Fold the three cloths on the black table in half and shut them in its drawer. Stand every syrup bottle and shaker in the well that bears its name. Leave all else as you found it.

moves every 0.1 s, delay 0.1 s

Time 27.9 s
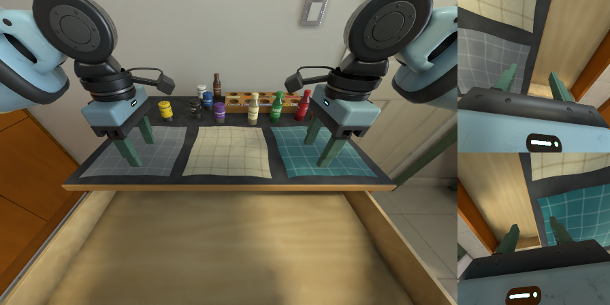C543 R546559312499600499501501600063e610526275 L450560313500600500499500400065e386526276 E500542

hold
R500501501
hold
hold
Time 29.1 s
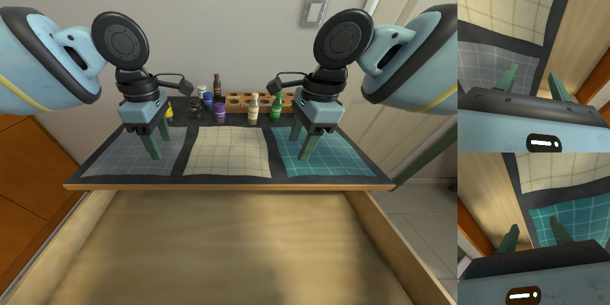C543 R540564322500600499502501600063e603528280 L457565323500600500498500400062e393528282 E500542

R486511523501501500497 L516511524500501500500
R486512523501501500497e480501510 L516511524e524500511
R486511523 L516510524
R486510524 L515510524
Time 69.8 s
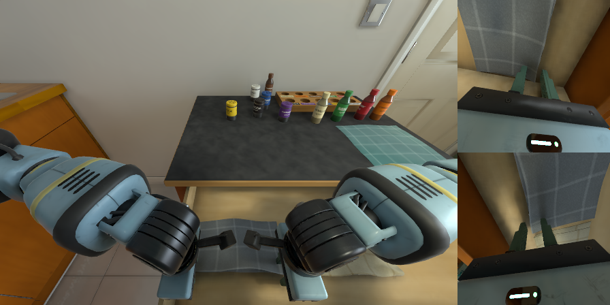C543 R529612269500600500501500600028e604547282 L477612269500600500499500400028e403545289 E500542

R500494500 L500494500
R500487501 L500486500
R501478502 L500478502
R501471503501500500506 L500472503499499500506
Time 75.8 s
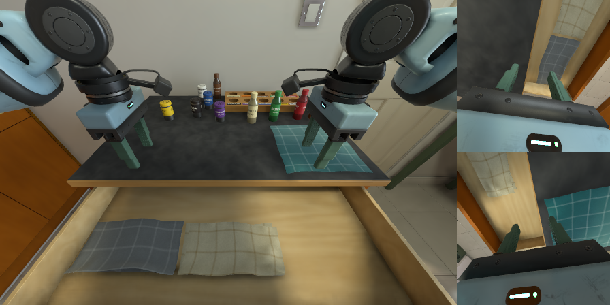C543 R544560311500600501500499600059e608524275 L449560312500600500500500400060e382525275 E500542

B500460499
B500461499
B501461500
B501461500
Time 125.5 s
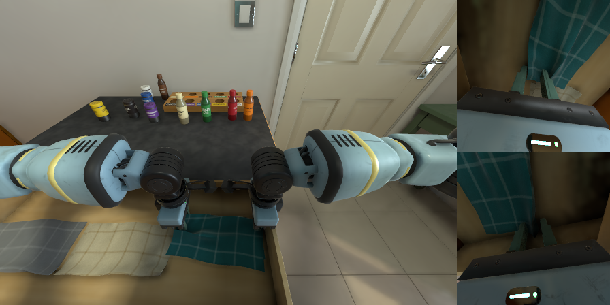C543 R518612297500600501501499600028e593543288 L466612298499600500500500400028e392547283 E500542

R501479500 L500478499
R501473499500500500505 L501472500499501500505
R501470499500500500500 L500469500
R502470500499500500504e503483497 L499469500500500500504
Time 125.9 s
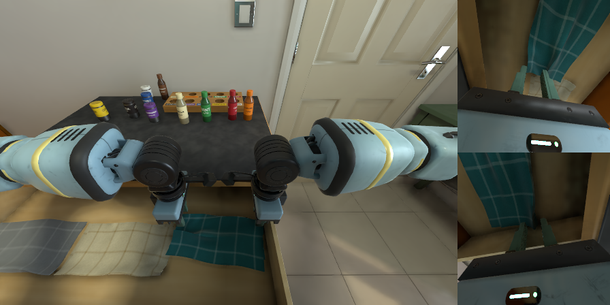C543 R518603297500600500500500600033e594539287 L466604297499600500500500400033e391543283 E500542

R503470500e505481496 L499469500
R504469500500500500504 L499469500500500500504e498480497
R504469500 L498469500
R505469501500500500504 L498469501500500500504
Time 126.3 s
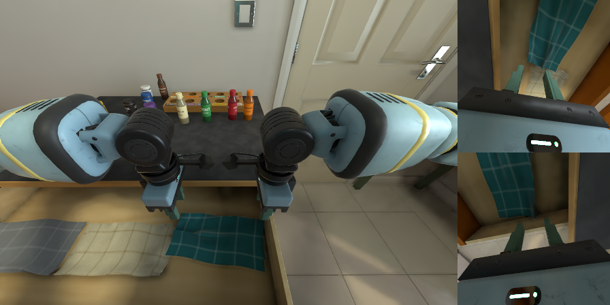C543 R519590297499600500500500600041e596532285 L466590297500600500500500400041e391535282 E500542

R506471502 L497471502
R508473503500500500503 L496473503500500500503
R513476505 L493476505
R518480508500500500504 L489480507500500500504
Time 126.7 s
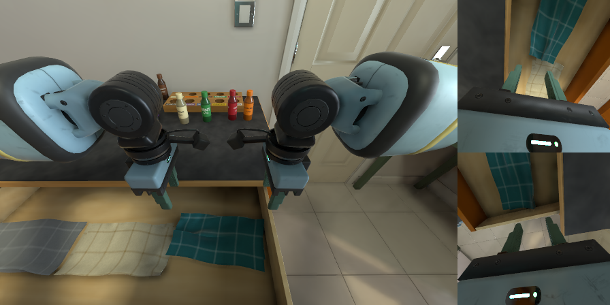C543 R522577298499600500500500600048e598526283 L465577298500600500499500400048e390529280 E500542

R522483510 L486483510
R524485511500500500503e516493488 L485485512500500500503
R524486512e515493488 L484485512
R524486512500500499504e514498490 L484485511500500500503
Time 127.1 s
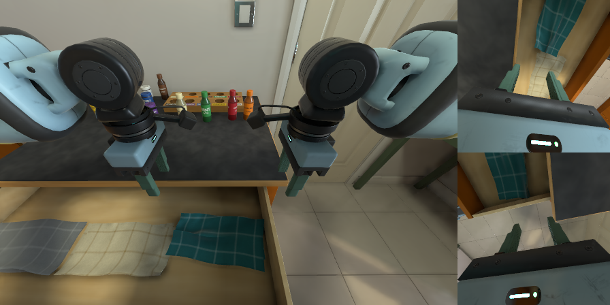C543 R531569302499600500500500600055e604524279 L459570302500600500499500400055e387527278 E500542

R525486512e512499491 L484485511
R524486512500500500500 L485486511
R519488509 L488489509
R513492506 L491492507
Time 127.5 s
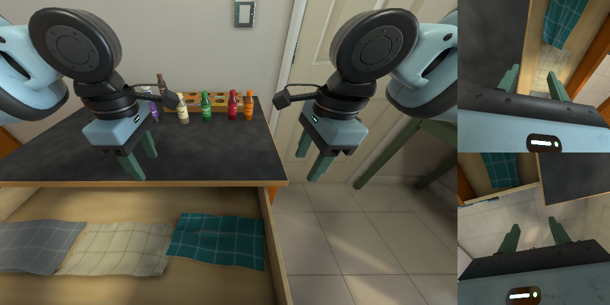C543 R542563307499600500500500600059e610523274 L452563307500600500499500400058e384525275 E500542

R507496503
L499499501500500500503
hold
L500500500
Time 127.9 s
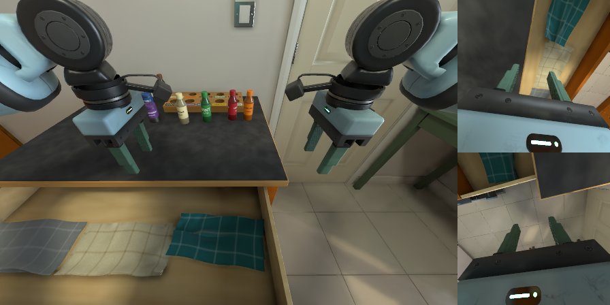C543 R545561308499600500500500600059e612523273 L450561308500600500499500400061e383525275 E500542

hold
hold
L500505496500500498504
L500511491500500496511
L500518486500499492500e483511488
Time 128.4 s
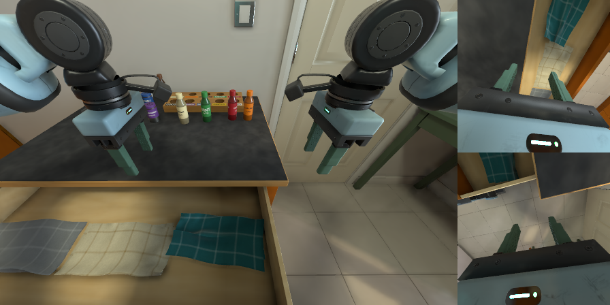C543 R545561308499600500500500600059e612523273 L450562308501600500499500400065e382526274 E500542

L500524482500499490508e477516483
L500526479500500489500e476520481
L501527479500500488508e476521479
L500526480500500488500e477520476
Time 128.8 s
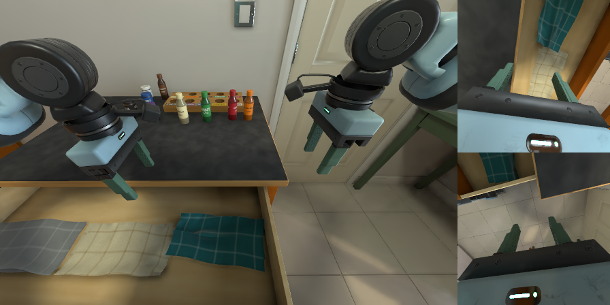C543 R545561308499600500500500600059e612523273 L450571300514599500500500400080e374532268 E500542

L500527481500500489506e479518476
L500528483500500490500
L499529487500500490504
L498531490500500490500
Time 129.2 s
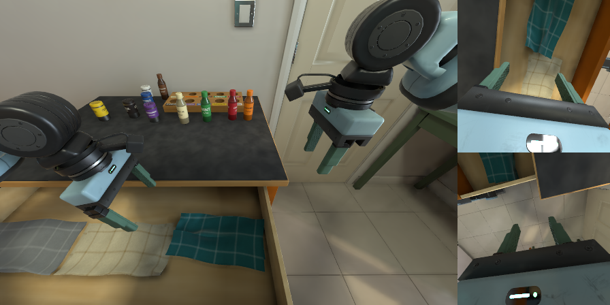C543 R545561308499600500500500600059e612523273 L450583292530595500500500400094e365540258 E500542

L498532492500500491505
L499532492500500492500
L499530493500500492500
L498524494500500493500
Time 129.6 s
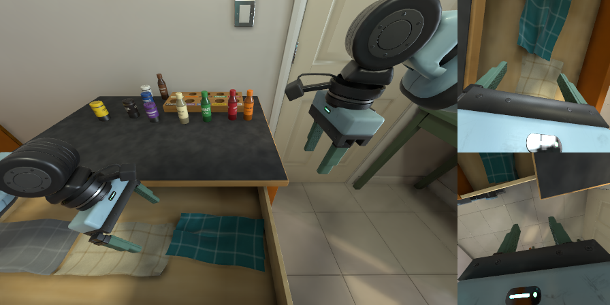C543 R545561308499600500500500600059e612523273 L450596289543590500500500400103e360548249 E500542

L498517496500500495500
L500508498
L500502500500500500503
L500500500
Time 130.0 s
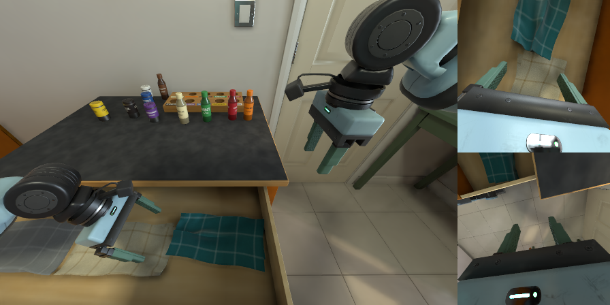C543 R545561308499600500500500600059e612523273 L449604287550587500500500400103e358551244 E500542

hold
hold
hold
L503500500500500502494
L506500501500500505483
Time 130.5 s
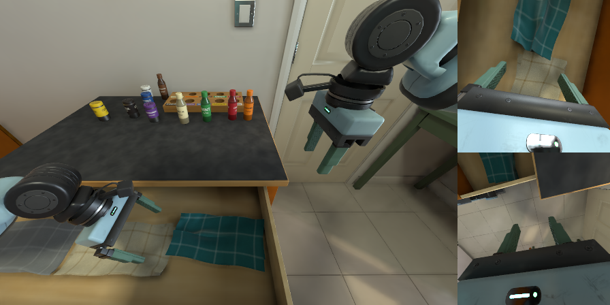C543 R545561308499600500500500600059e612523273 L449604287549587500500500400105e358551244 E500542

L510500502500500508500e511496523
L512499503500500511487
L514499503500500513500
L514500503500500513488
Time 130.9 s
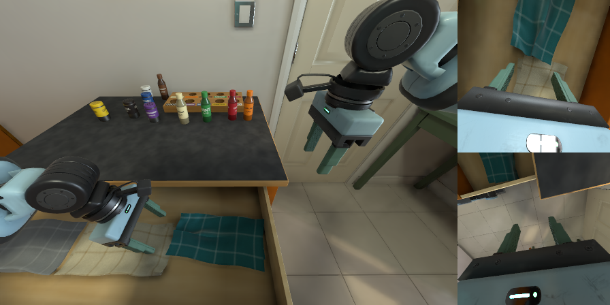C543 R545561308499600500500500600059e612523273 L454604288537593500500500400076e362550253 E500542

L514500503500500513500
L513499502500500513488
L514499502500500512500
L514499502500500512488
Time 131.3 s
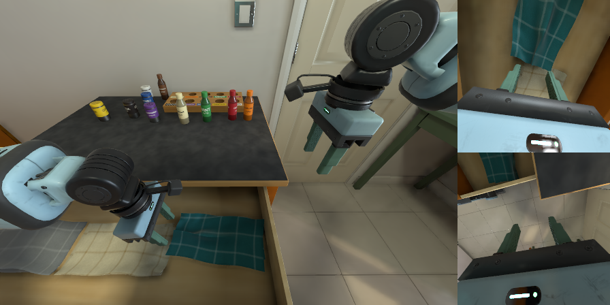C543 R545561308499600500500500600059e612523273 L460604289519598500500500400052e373548268 E500542

L514500502500500513500
L513501502500500512495e534491526
L514505502500500507500e525495518
L513510501
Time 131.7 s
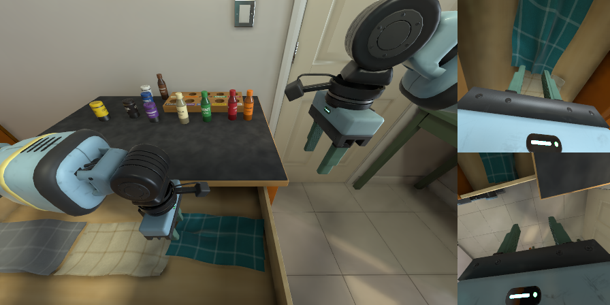C543 R545561308499600500500500600059e612523273 L466604289501600500500500400035e387545280 E500542

L509515500
L505518500
L503515500
L501510500500500500500
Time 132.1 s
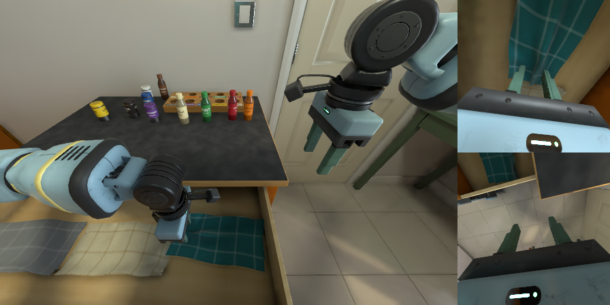C543 R545561308499600500500500600059e612523273 L469611290501600500500500400035e392548284 E500542

L500505500
L500502500500500500497
L500500500500500500496
hold
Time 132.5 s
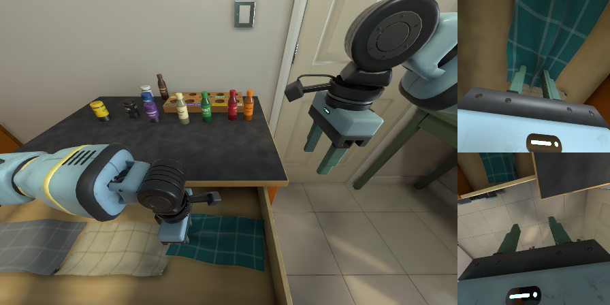C543 R545561308499600500500500600059e612523273 L469613290501600500500500400031e393550284 E500542

L500500500500500500503
hold
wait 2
L500501500
L500505500
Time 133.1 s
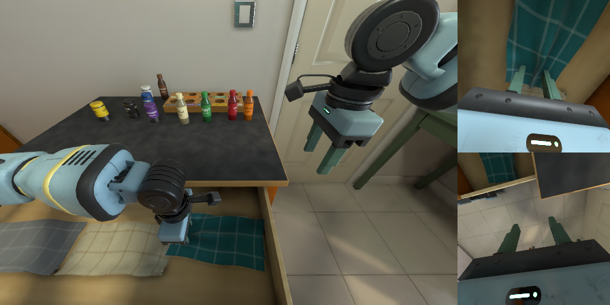C543 R545561308499600500500500600059e612523273 L469613290501600500500500400034e393550284 E500542

L500506500
L499504500
hold
hold
L500503499
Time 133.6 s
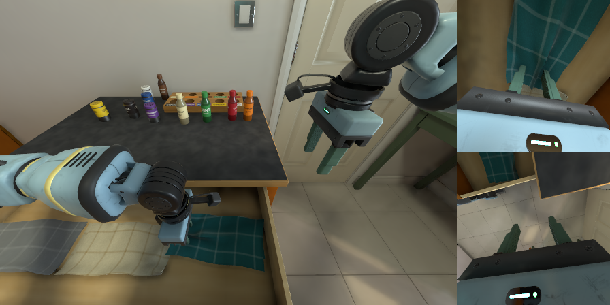C543 R545561308499600500500500600059e612523273 L469614290501600500500500400034e392550284 E500542

L500502499
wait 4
L499502500499500500506
L499502502
L500502503500500500511
L500502503
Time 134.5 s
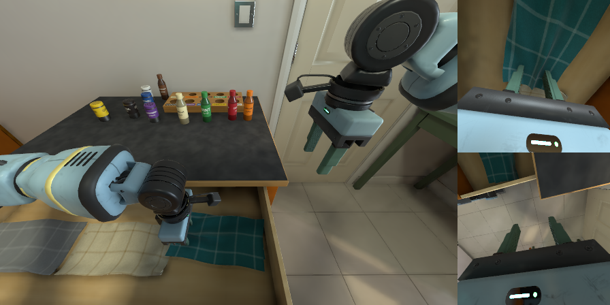C543 R545561308499600500500500600059e612523273 L469614290501600500500500400039e393550284 E500542

L500502503500500500506
L500502504
L500502504500500500506
L499502504
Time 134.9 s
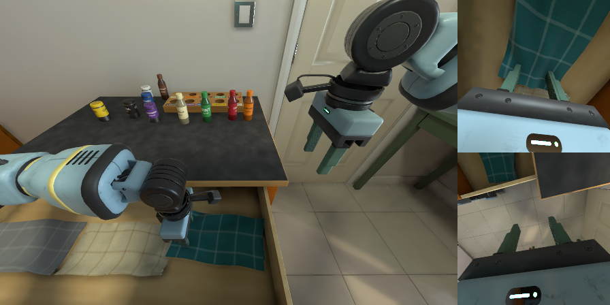C543 R545561308499600500500500600059e612523273 L469614291500600500500500400051e393550284 E500542

L499502504500500500506
L499502504
L500502504500500500506
L500502503
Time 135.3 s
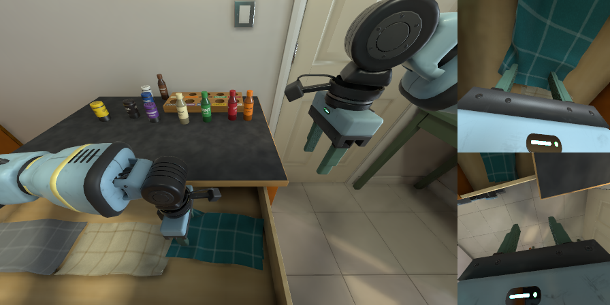C543 R545561308499600500500500600059e612523273 L469614293500600500500500400062e393550284 E500542

L500502503499500500506
L500502504
L500502504500500500506
L499502504
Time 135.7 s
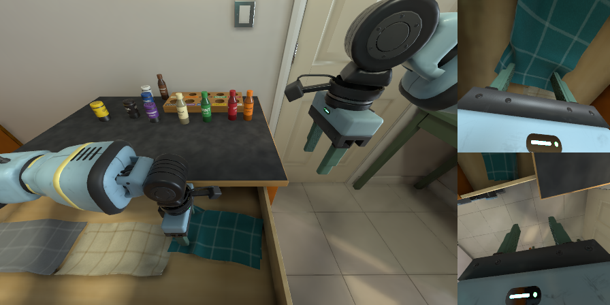C543 R545561308499600500500500600059e612523273 L469614294500600499500499400074e393550284 E500542

L499502503
hold
hold
hold
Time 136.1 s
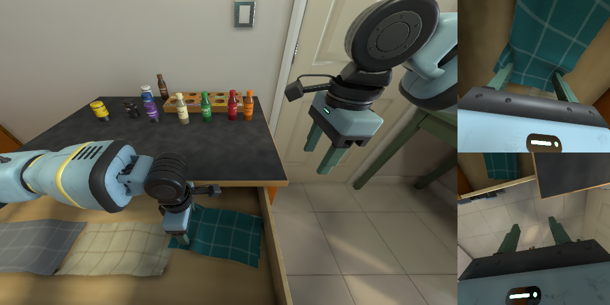C543 R545561308499600500500500600059e612523273 L469614295501600500500500400079e393550284 E500542

L500497500
L500492500
L500484500
L499477500500501500500
L495476499
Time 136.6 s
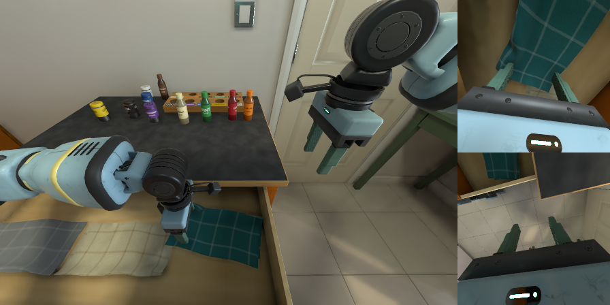C543 R545561308499600500500500600059e612523273 L469610295501600500500500400080e393549284 E500542

L492478498
L487481497
L483483496
L481484496
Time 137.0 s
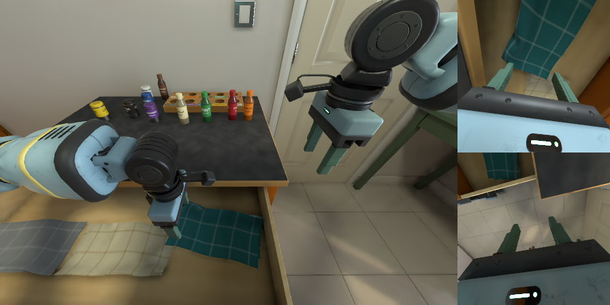C543 R545561308499600500500500600059e612523273 L466601294500600500499500400080e389544282 E500542

L481484496
L481484496
L480484496e485490486
L480485495e484491485
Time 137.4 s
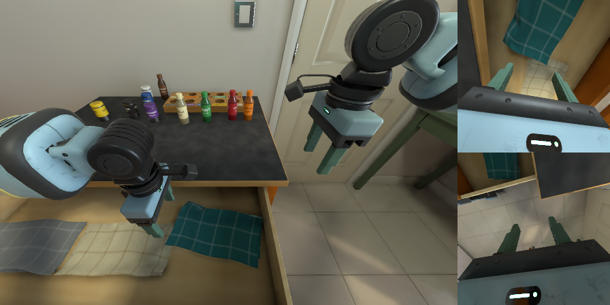C543 R545561308499600500500500600059e612523273 L458593293501600500499500400080e382541276 E500542

L480485495e486493485
L480484495e485494484
L481485496e486492484
L485489497e490496488
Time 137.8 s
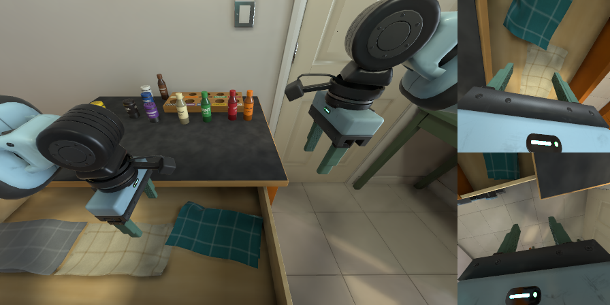C543 R545561308499600500500500600059e612523273 L449586291500600500499500400080e375537269 E500542

L490492498
L495496498
hold
hold
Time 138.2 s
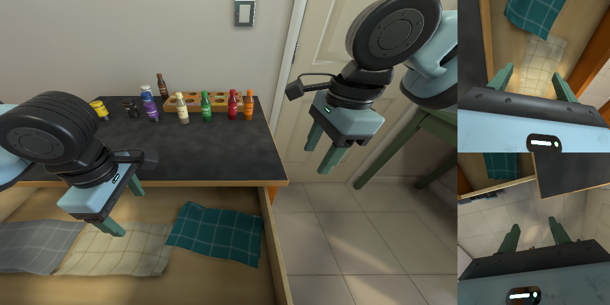C543 R545561308499600500500500600059e612523273 L444582289501600500499500400080e371536265 E500542

hold
L501503501500500498500
L502507501500500496505
L503512501500500492500
L505515501500500489506
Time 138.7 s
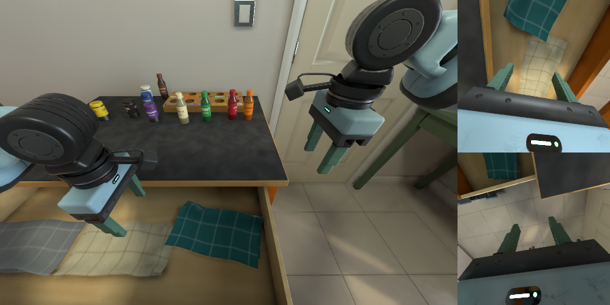C543 R545561308499600500500500600059e612523273 L444584290503600500499500400082e370537264 E500542

L506516502500499488500
L506516502500500488504
L505516501500500488500
L505516501500500488504
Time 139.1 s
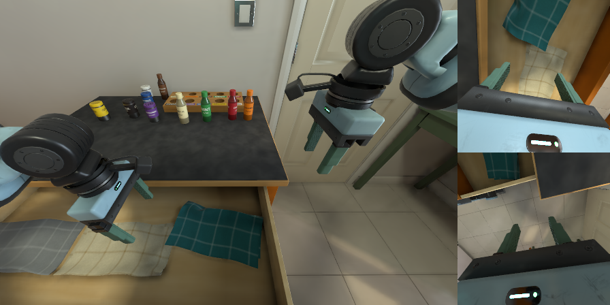C543 R545561308499600500500500600059e612523273 L447591290520598500500500400092e366543259 E500542

L506516502500500488500
L505516502500500488503
L505516502500499488500
L505516501500499488504
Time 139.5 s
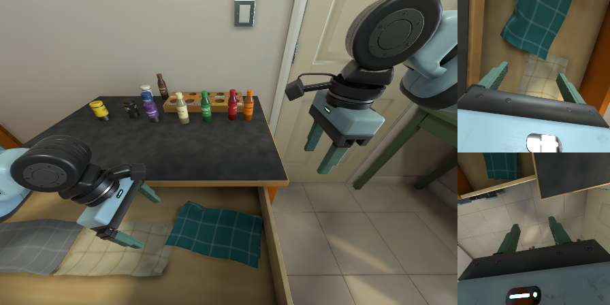C543 R545561308499600500500500600059e612523273 L449597291537593499499500400099e362548253 E500542

L505515501500500488500
L505515501501500488500
L504512501501500490500
L502508501500499493500
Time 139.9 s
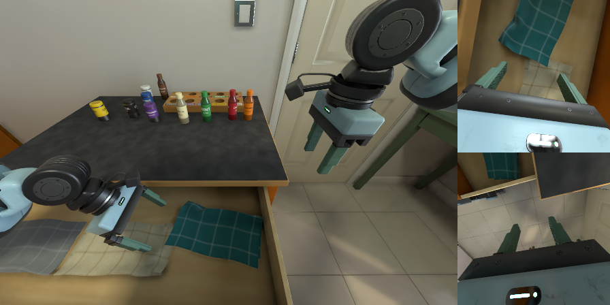C543 R545561308499600500500500600059e612523273 L451604292553585500500500400103e359552247 E500542

hold
L501501500500500499503
hold
hold
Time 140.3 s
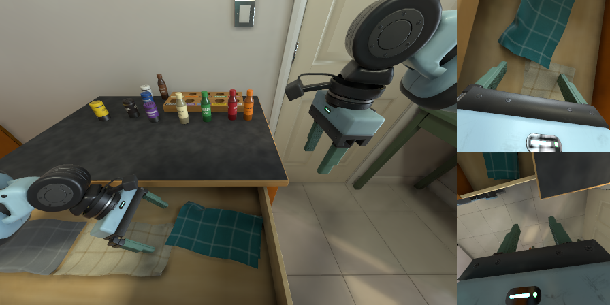C543 R545561308499600500500500600059e612523273 L452606292558581500500500400104e359554246 E500542

hold
hold
R495503497500501500500 L501500500500501501500e502496504
R490507494500502500505 L503499500500501503497
R484512489501503500500 L505498500500501505500
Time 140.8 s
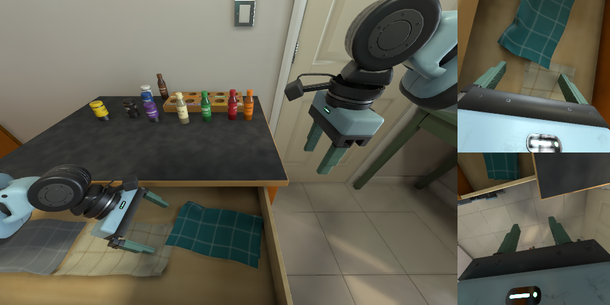C543 R544561308499600500500500600059e612523273 L452606292558581500500500400106e359553246 E500542

R480515485501505500504 L506499500501502506500
R478515484501505499500 L506498500501502506500
R477516484500505500503 L506498501501502506497
R477516483500505500500e487500509 L506498501501502506500
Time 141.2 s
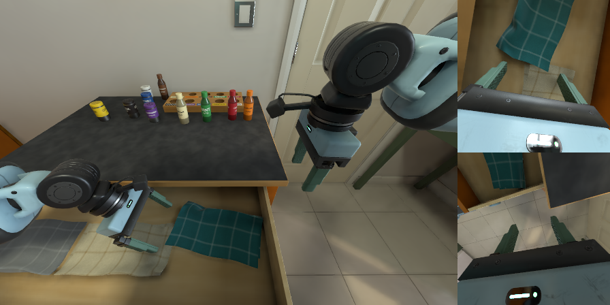C543 R536567302500600501506499600067e608524276 L455606292551586499497501400103e361553251 E500542

R477516483501505500503e485498509 L506498501501502506500
R477516483501505500500e485498509 L506497500501502506500
R477516483500505500503 L507498500501503506496
R478517484500505500500 L507498500501503506500
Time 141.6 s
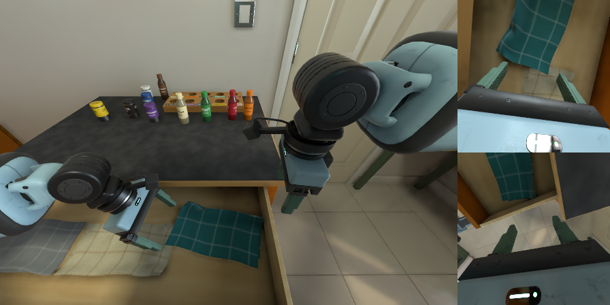C543 R526574295500600502514498599073e602523280 L457605292543590499494502400100e365552257 E500542

R478517485501505500500 L507498501501502507500
R481518486501504500500 L508498501501502508500
R485520488500503500500 L509498501502503509496
R491523491 L511498502502504510500
